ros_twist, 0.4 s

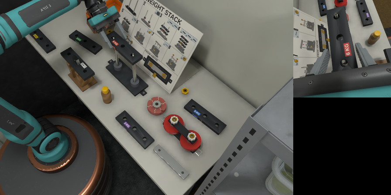R 430 -251 206, -27 -64 -72, -92 39 0, 62. Camera -195 -677 1001, 47 22 -85, 43 -91 0

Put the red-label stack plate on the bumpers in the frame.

twist: {linear: {x: 0.000, y: -0.003, z: 0.003}, angular: {x: 0.00, y: 0.00, z: 0.00}}
gripper: {position: 0.036}
